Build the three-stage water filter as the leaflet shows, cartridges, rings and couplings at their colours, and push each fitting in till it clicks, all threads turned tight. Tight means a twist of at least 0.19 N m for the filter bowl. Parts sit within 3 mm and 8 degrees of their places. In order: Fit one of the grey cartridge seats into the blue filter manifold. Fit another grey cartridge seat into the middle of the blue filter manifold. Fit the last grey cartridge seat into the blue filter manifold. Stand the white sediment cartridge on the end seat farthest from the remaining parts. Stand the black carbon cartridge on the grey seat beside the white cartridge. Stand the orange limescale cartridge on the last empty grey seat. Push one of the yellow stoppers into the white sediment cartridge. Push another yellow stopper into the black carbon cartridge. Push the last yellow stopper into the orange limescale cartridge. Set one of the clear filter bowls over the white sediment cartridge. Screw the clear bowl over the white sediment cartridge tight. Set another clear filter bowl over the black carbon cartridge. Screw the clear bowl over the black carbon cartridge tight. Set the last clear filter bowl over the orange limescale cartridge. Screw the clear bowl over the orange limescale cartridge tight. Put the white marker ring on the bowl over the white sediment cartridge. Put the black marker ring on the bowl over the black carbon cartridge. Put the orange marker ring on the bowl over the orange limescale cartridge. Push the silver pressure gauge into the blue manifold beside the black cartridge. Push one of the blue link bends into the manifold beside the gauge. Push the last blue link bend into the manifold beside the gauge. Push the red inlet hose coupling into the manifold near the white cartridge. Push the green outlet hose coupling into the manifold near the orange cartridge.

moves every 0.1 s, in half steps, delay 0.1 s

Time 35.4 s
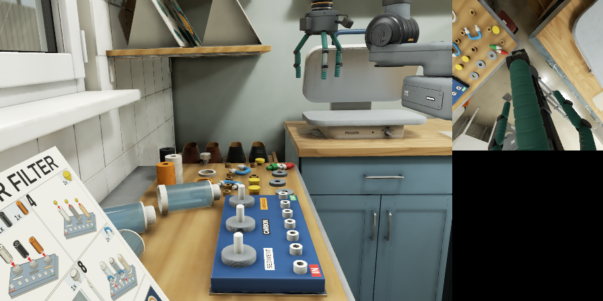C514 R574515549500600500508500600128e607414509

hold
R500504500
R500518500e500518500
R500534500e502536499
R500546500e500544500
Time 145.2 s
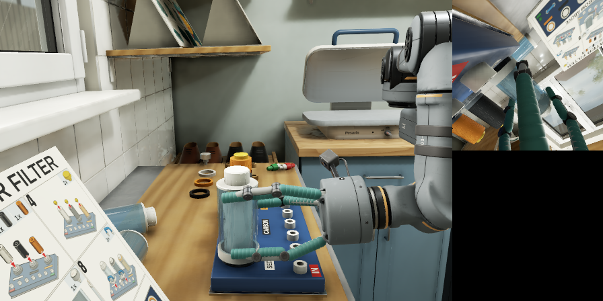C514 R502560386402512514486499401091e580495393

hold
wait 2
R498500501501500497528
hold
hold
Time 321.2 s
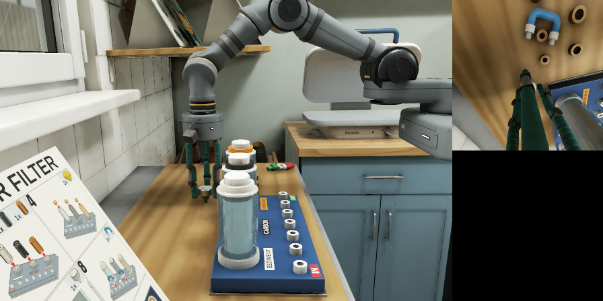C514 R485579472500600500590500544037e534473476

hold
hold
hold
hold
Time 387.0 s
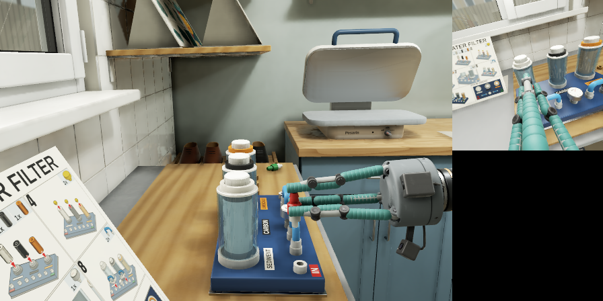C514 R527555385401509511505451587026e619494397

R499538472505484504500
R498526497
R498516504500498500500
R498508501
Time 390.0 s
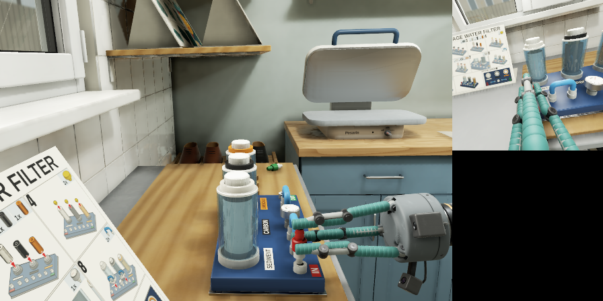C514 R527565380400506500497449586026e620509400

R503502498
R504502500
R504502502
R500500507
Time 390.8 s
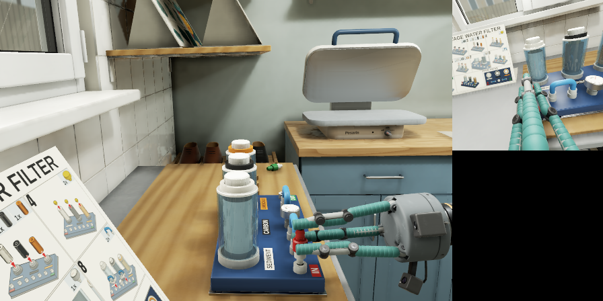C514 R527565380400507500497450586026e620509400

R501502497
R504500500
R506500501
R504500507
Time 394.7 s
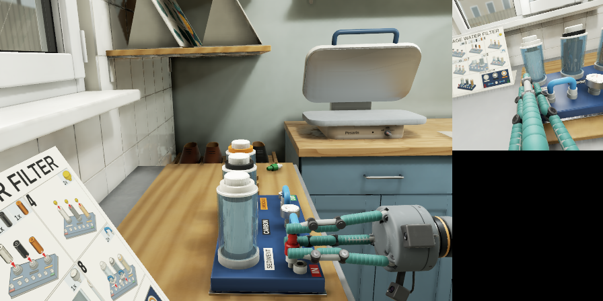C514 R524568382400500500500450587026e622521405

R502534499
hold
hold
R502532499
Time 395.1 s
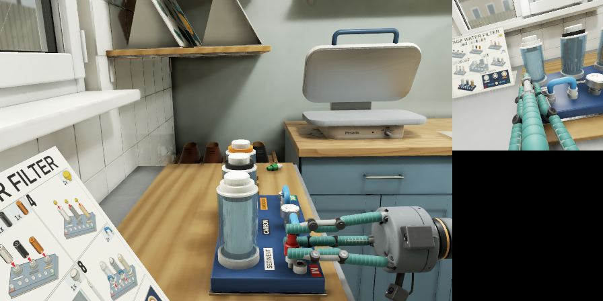C514 R524568382400499500501451587026e623522406

R501528497
R501522497
R501518497
R501512497
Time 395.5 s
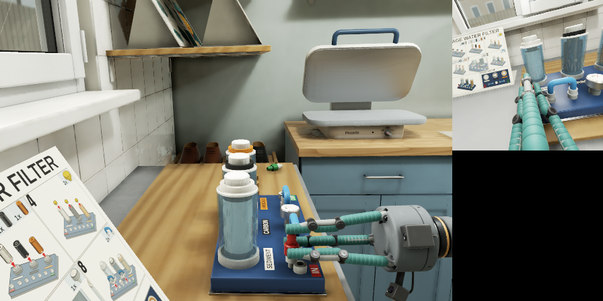C514 R524568382400501500500450587026e622520405

R501508497
R501502497
R501498497
R503494498
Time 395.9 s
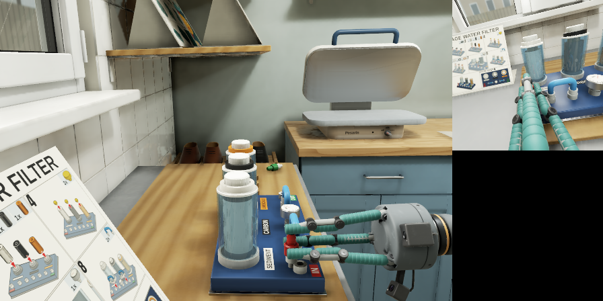C514 R524568382400502500499449586026e621517404

R503490498
R503488498
R502488496
R503490498
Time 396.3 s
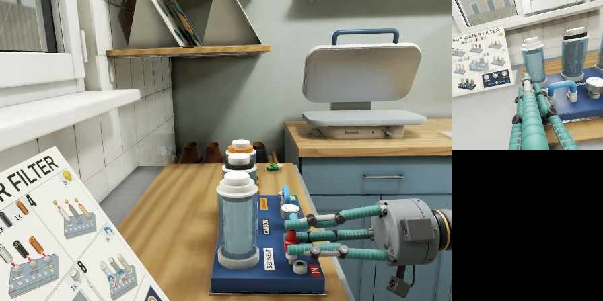C514 R524566382400503500498449586026e620513403

R503488498
R502488499
R499490503
R498494501
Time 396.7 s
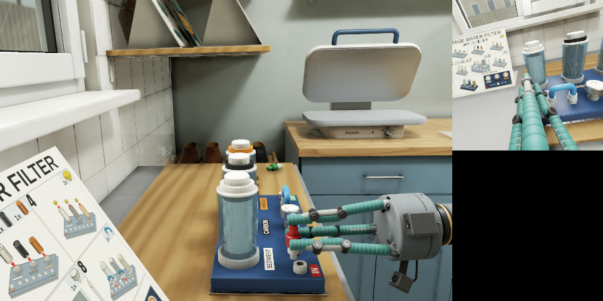C514 R525564381400503499498449586026e619511402

R498496501
hold
hold
R500500500
hold
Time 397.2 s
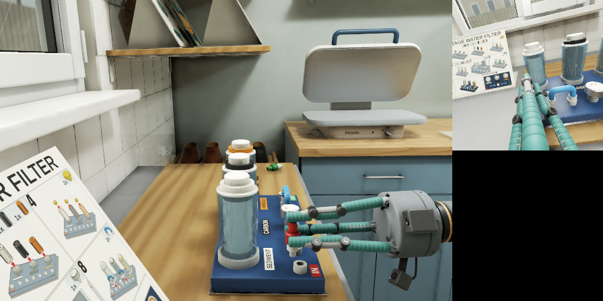C514 R525563381400503500498449586026e619510402

hold
R502500499
R503502498
R507506496499500503500
R506508494
R504508495
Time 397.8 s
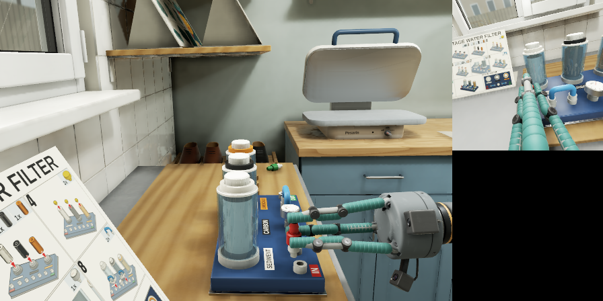C514 R525564381400502500499449586026e620511402

R502508499
R500508500
R498508501
R500508500
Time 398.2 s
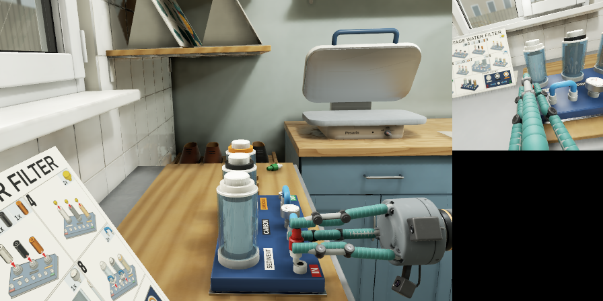C514 R526565380400501500499450586026e621514402

R500510500
hold
hold
hold
R498508501
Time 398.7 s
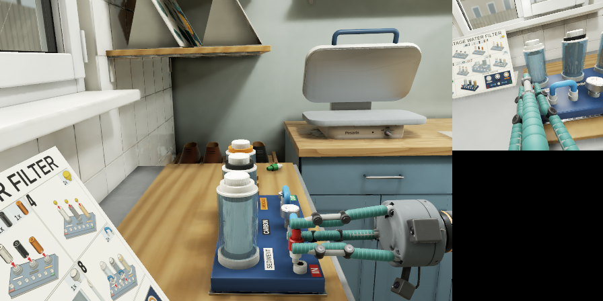C514 R526565380400501500500450586026e621515403

R497506499
hold
R501504497
hold
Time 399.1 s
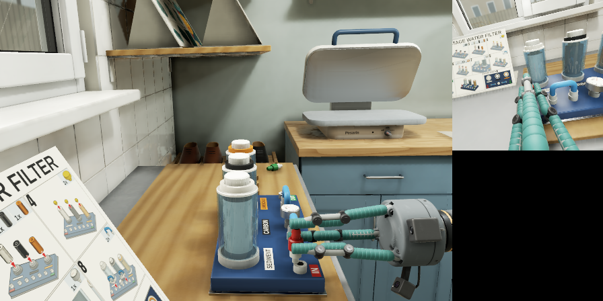C514 R526565380400501500499450586026e621514402

R504502500
R504502502
R500502504
R496502505
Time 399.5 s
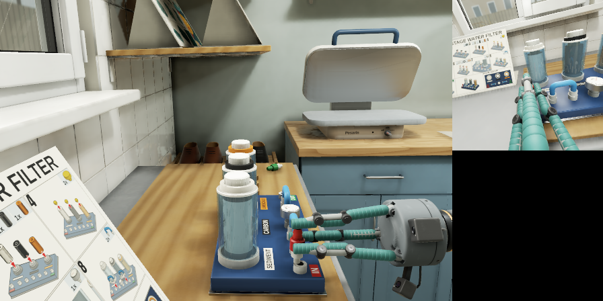C514 R526565380400501500499450586026e621514402

R492502502
R493502497
R499502494
R503502493
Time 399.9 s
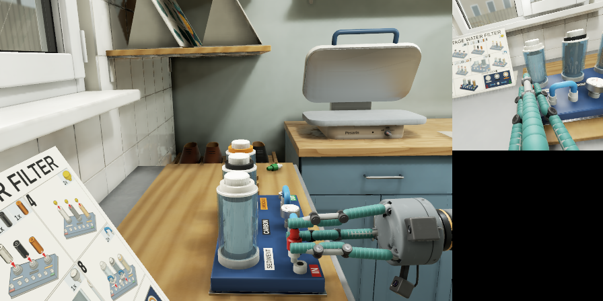C514 R525565380400502500499450586026e621514403

R507502496
R507502500
R505502504
R500502507
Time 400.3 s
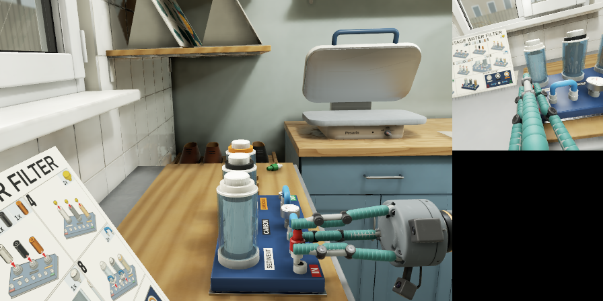C514 R526565380400501500499450586026e621514402

R494502506
R494502501
R496502498
hold
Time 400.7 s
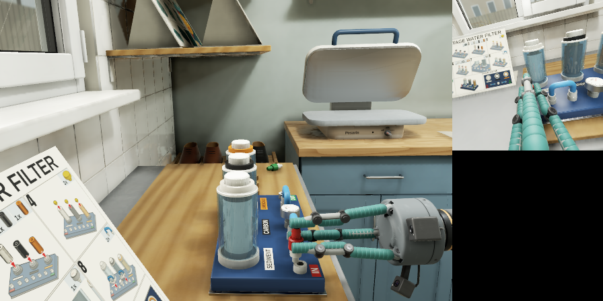C514 R526565381400501500499449586026e621514403

R501502497
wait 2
R500496500
R501494497
R504492495499500498500
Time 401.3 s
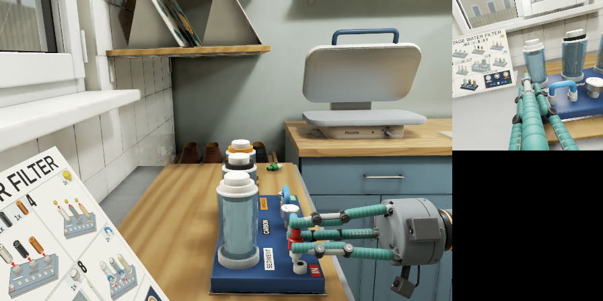C514 R526565381400502500499449586026e620513402

R507496493498500497500
R509498495498500497500
R507500496
hold
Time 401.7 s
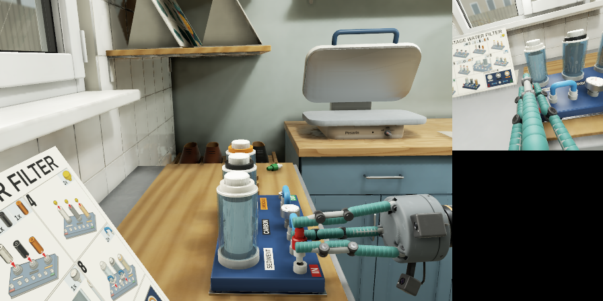C514 R527564379400504499498450587026e621510401

hold
R500500500
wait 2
R500500500502500499500
hold
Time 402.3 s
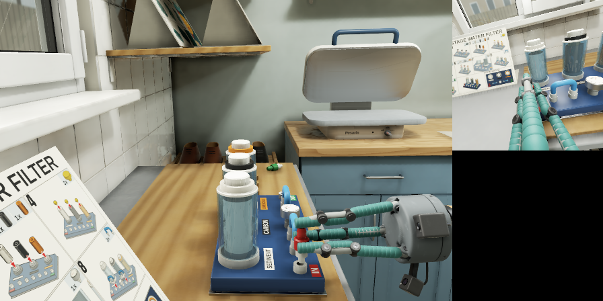C514 R528564379400504499498450587026e621510400

R499504503
R499506503
R500508500
R500508500
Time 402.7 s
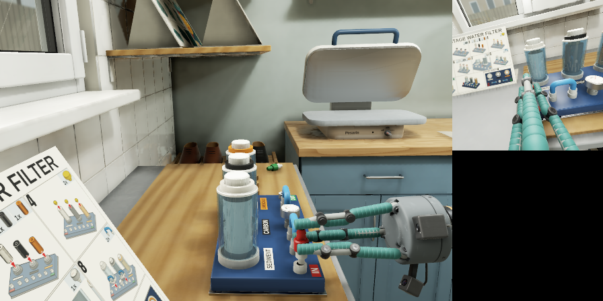C514 R527565379400504500498450586026e621511401

R500510500
R502512499502500499500
hold
R503508501
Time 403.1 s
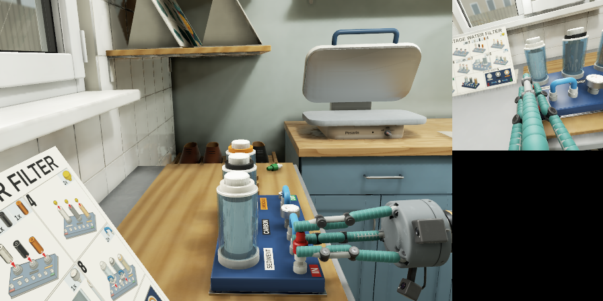C514 R527566379400503500499450586026e622513401

hold
hold
R503510501
R503514501
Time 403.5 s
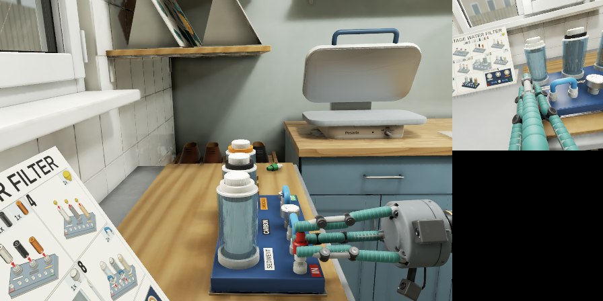C514 R527566379400503500498450586026e622514401

R503516501
R503520501
R503520501
R502524499
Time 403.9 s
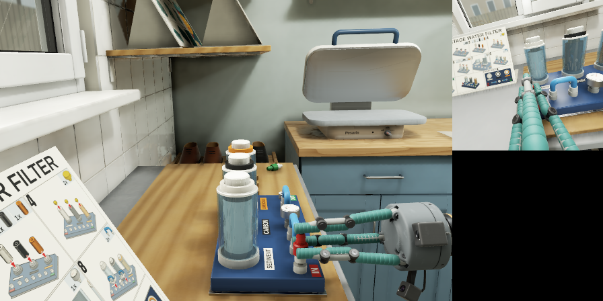C514 R527567379400502500499450587026e622516402

R502526499
R502530499
hold
hold
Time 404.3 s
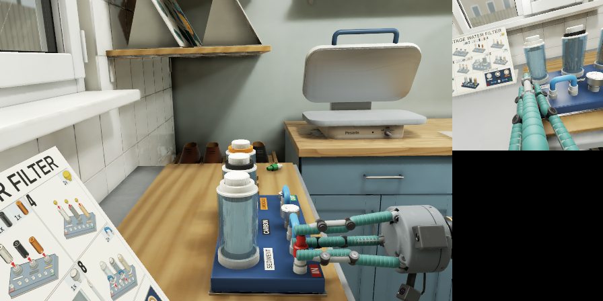C514 R527568379400501500499450587026e623518403

R502522499
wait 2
R502520499
R502518499
R502514499
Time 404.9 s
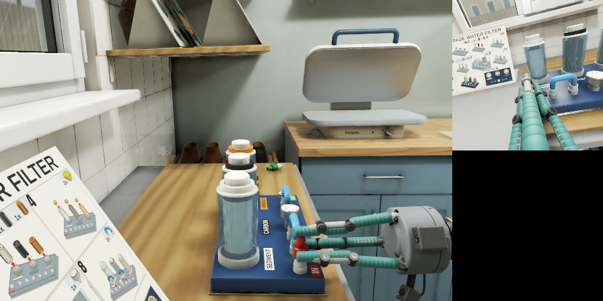C514 R527568379400502500499450587026e623518403

R502512499
R503508501
R503504501
R500502500500500500500
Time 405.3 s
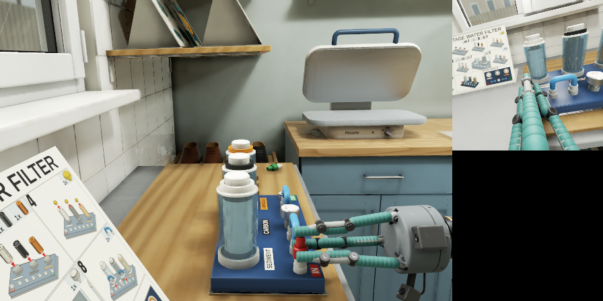C514 R527568379400503500499450586026e622516402

R500502500500500500500
hold
R500502500501500497500
hold
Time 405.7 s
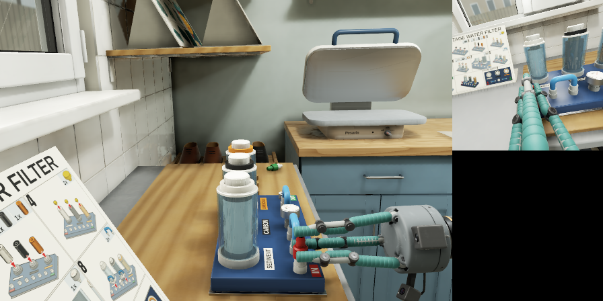C514 R527568379400503500499450586026e622516402

hold
R503502501501500497500
R503504501501500497518
hold
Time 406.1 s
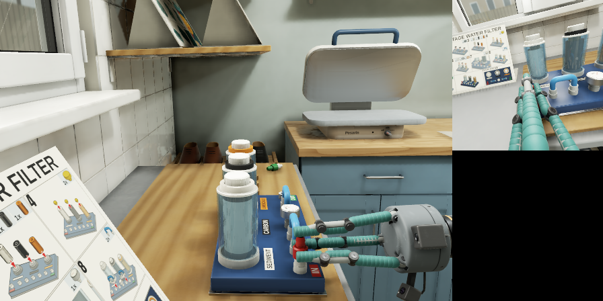C514 R527568379400503500498450586026e622515402

hold
hold
hold
hold
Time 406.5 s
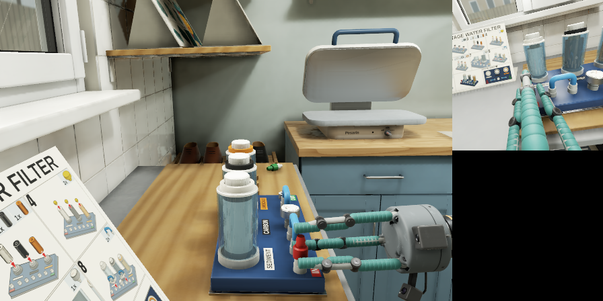C514 R528569379400504500498449586045e622515402

hold
hold
R524484504
R544466515497504499500
R537448545490512495500
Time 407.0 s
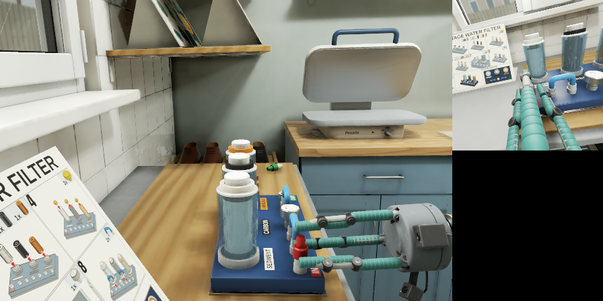C514 R531566380400504500498450586044e622508399

R519438580481520493500
R504436603479526492500
R499436609478530490500
R498436611475530490500
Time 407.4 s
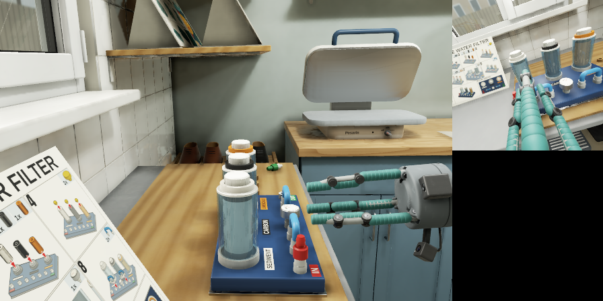C514 R535554397401511513507461592044e617485400

R499438613475530490500
R498450619475532490500
R497466621475532490500
R499482625474534488500
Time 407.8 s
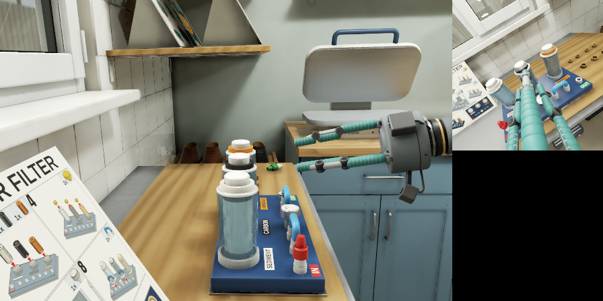C514 R535542421407524530525478594044e613465411

R500496627473534486500
R500502629471534487500
R500502629472534489500
R501502628471534487500
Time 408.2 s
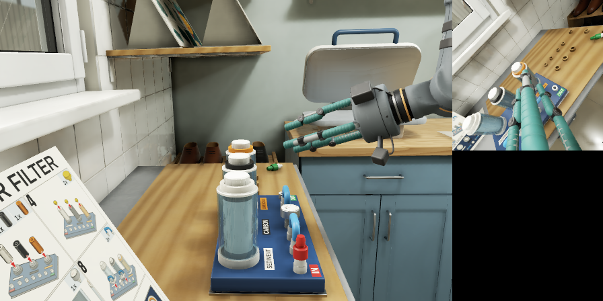C514 R535541449419540544546494589044e607454428

R500504627471532487500
R501502624471530487500
R501504624473532486500e494462593
R503508623473532486500e494472590
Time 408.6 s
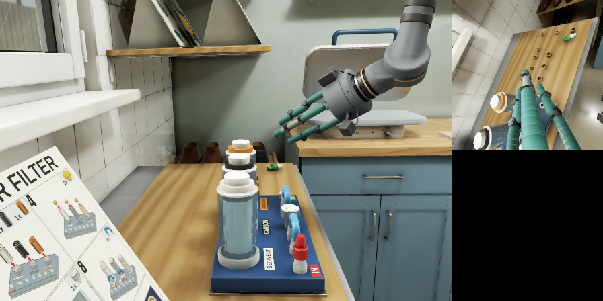C514 R535541473433555551563505577044e605447444

R501516617474530488500e492486590
R501534612474528488500
R500552610474528488500
R501562605475526490500
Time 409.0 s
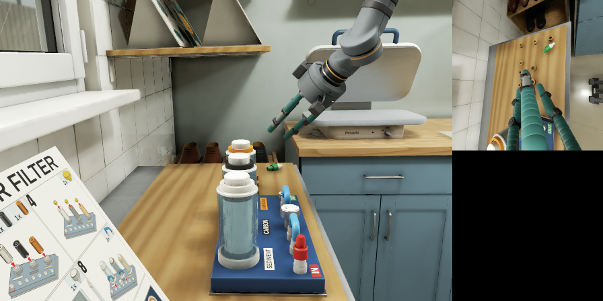C514 R535546498452571552580512559044e603444463

R502566602476526491500
R503570601476526491500
R502570599478524490500
R498562581481518493500
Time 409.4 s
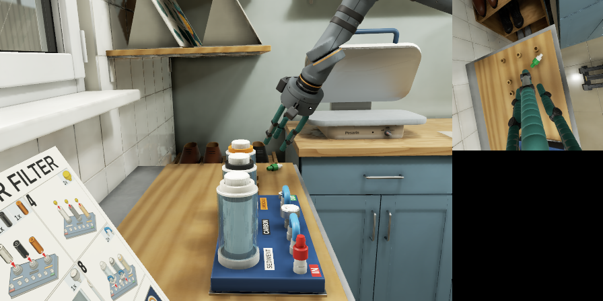C514 R536562524470584545592514536044e595457487

R496550559486512497500
R496534528
R497522514497502499500
R496512505
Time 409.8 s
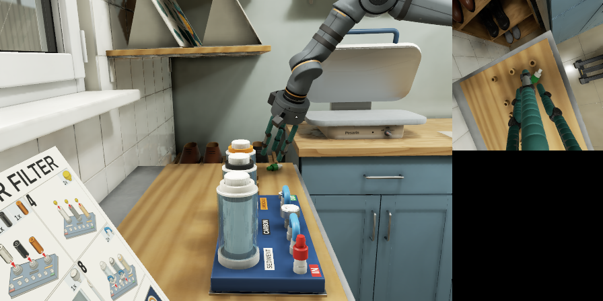C514 R535572534476588540595513528044e593465496

R498506504
hold
hold
hold
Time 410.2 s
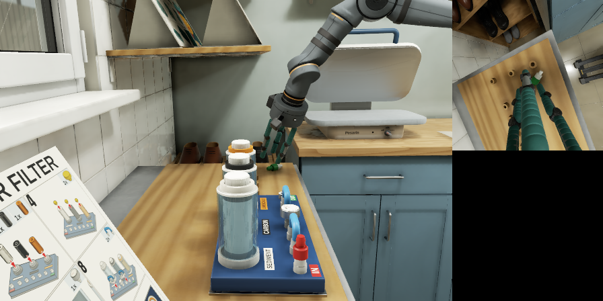C514 R535573535476589540595513527044e593466496

hold
R498516501493502497500
R497530502485502491500
R498538504474502485500
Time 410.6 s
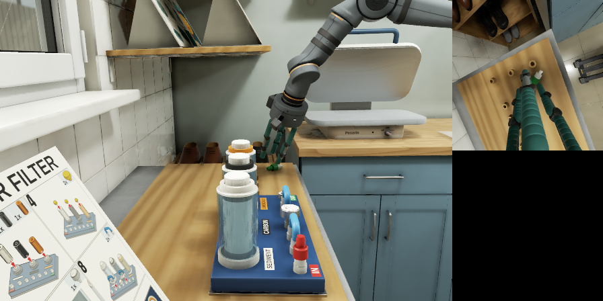C514 R534575535478590537596512526044e592470499

R497536502469502484500
R498528497472500484500
R500520496478498490473
R500510496488498496500
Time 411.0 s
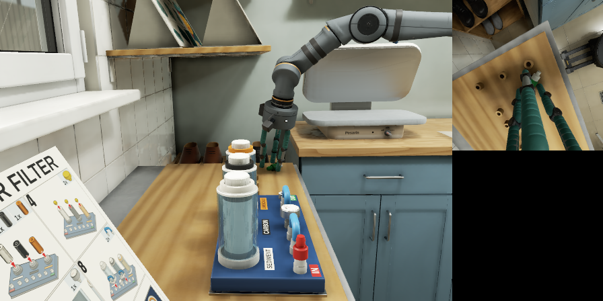C514 R534582535490598519597505523044e593485507

hold
hold
hold
hold
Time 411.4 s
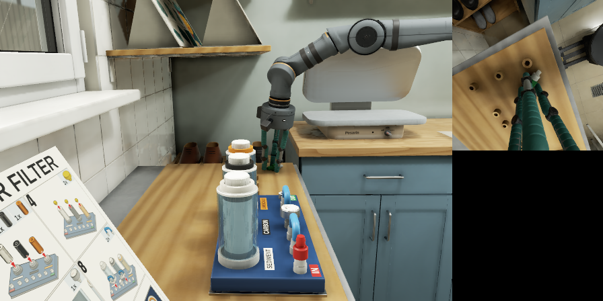C514 R534582535491598515597505523029e593487508

hold
hold
hold
hold
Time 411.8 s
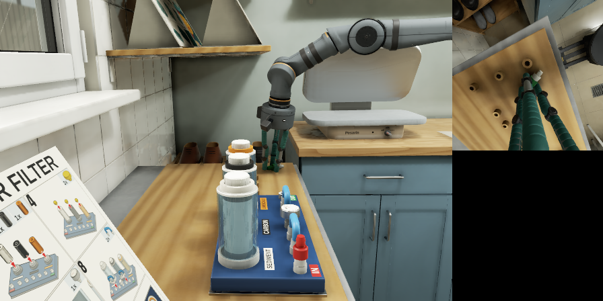C514 R534582535491598515597505523027e593487508

R499492503510500505500
R499482506519502512500
R500468500529502517500
R504460491531500516500
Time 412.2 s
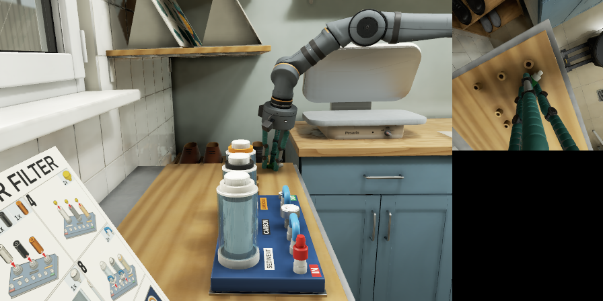C514 R534581536487597522597508523027e593480505

R516470462517496497500
R531490439499496472500
R543508417483494457500
R550518401470490451500
